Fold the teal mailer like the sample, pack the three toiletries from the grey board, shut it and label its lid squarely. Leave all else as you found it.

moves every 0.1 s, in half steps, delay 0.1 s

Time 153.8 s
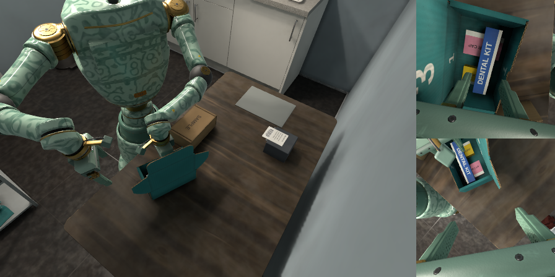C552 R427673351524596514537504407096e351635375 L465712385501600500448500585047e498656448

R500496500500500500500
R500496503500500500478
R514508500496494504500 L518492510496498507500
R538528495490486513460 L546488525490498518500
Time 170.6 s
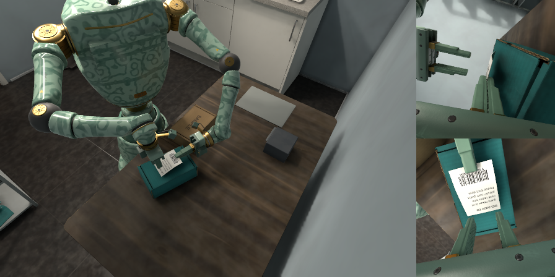C552 R460703377509599506554500416034e383644377 L475712388417511446510599506000e528656471

hold
hold
hold
R503532506499500504495 L501506499
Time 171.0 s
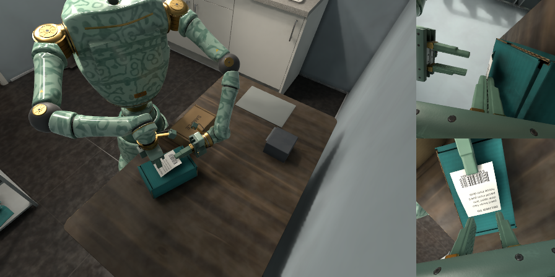C552 R460703377509599506554500416034e383644377 L475712388417511445510599506000e528657471

R510564510494500509493 L501514496501500499500
R510572510 L503520494
R506560506497500503500 L503518494500502497500
R500542503
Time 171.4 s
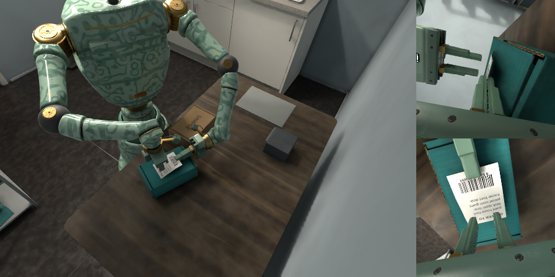C552 R462713379505600504554500416027e387649379 L475715387417512445510599507000e526658470

R500526503 L500502500501500499500
R499512501
R499512501 L501500501501500501510
hold
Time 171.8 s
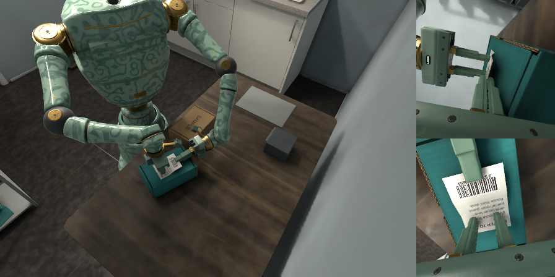C552 R462719379505600503554500416027e388653381 L475716387417514446512599507000e525659469

hold
hold
L504498504
L524496515
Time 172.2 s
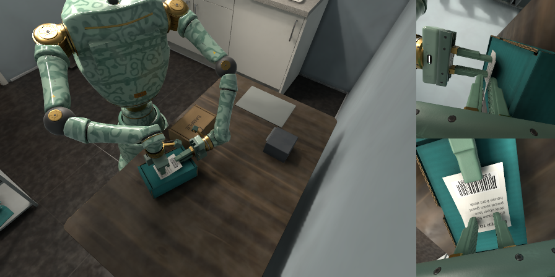C552 R462719379505600502554499416027e388653381 L475716387417513446511599507010e525659469

R500504503 L547490529500500500511
R510490507 L564476540501500499500
R523478517 L570460543501500496534
R534482522500500500500 L566442542504500493500
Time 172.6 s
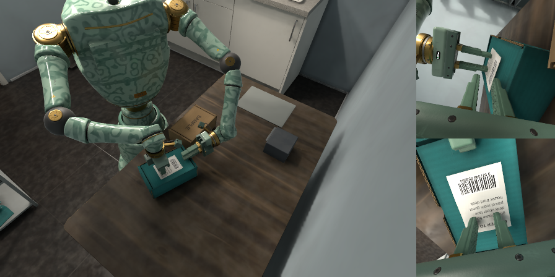C552 R463719379505600503554500416027e389653381 L484714393417514446511599508021e530656474

R536498524 L556430538506500491524e547430549
R521510515 L550424535506502491500e540428550
R507516507 L546428531506502491500
R500514500 L529454519
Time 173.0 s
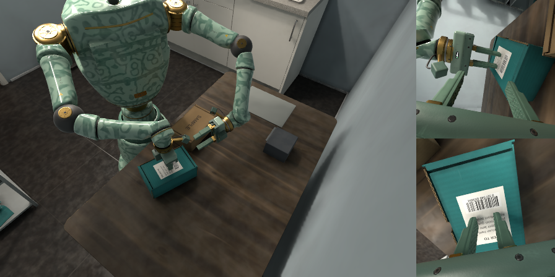C552 R469718384504600503554500416027e395652383 L497700401418521446517598511070e540641485

R500510500
hold
R500504500 L499500499500500500500
R510490507
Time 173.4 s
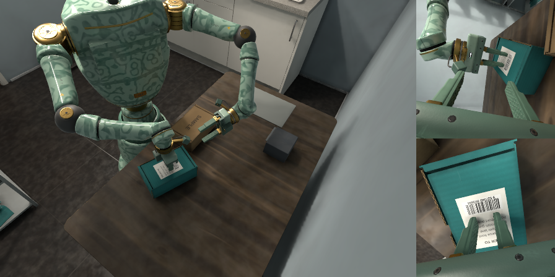C552 R469719384505600503553500415027e395653384 L501694403418523447519597513070e542636489

R523478514
R533482521
R534498522
R521510515
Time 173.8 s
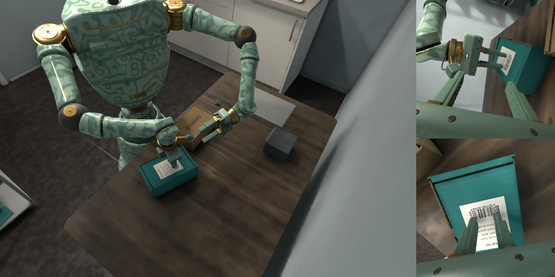C552 R473717386505600503554500416027e399652385 L501694403419523447519597513070e543636489

R507516507
R500516503
R500510500
R500508500
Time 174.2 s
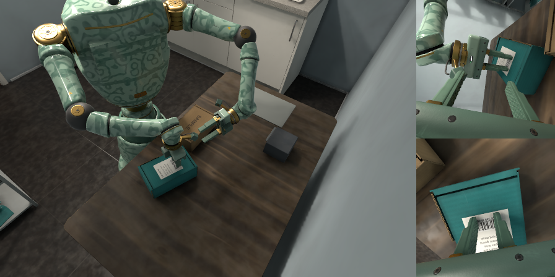C552 R476719388505600503553500416027e402653387 L501694403419523447519597513070e543636489

hold
L501500499
hold
R499500499500500500503
R496470499
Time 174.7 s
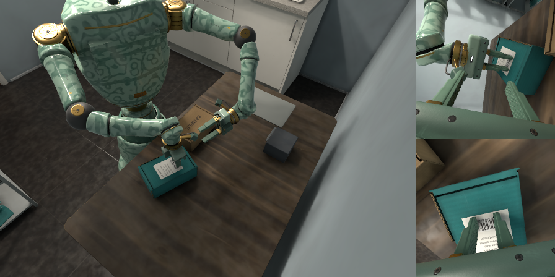C552 R476719388505600502553500415026e403653387 L501694403419523447519597513070e542636489

R491436494501500499515
R474424486
R454432475503500497518
R442442465504500496500
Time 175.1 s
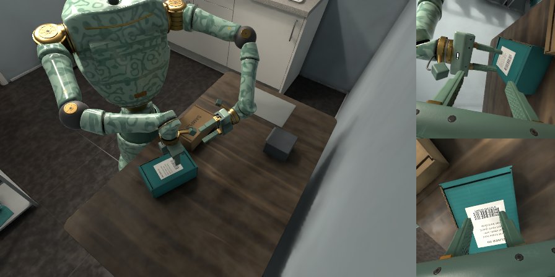C552 R474709387505600503554499416044e399648383 L501694403419523447519597513070e543636489

R437448461506500497518
R435452461504500499500
R440456464503500497500
R462472476
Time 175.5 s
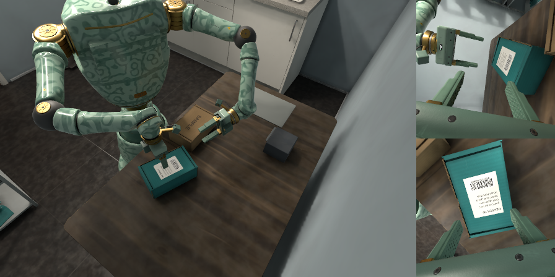C552 R461697379508600505554500416080e385642377 L501694403419523447519597513070e543636489

R486490492
R499498501
hold
hold
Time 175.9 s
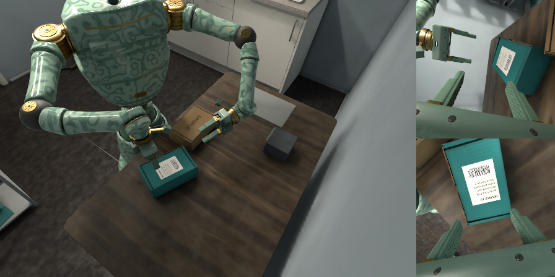C552 R457694376509599506554500416080e379640375 L501694403419523447519597513070e543636489

hold
hold
hold
hold
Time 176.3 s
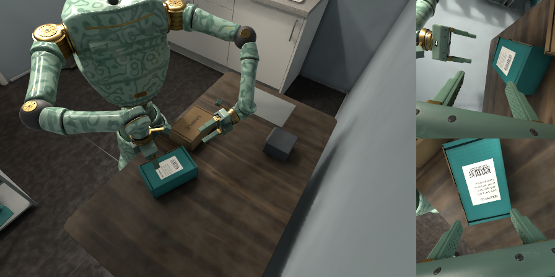C552 R456694376509599506554500416080e379640375 L501694403419523447519597513070e543636489

hold
hold
hold
hold
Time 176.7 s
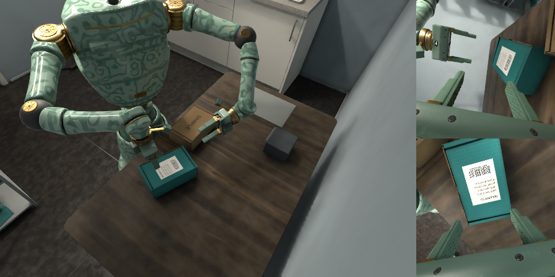C552 R456694376509599506554500416080e379640375 L501694403419523447519597513070e543636489

done
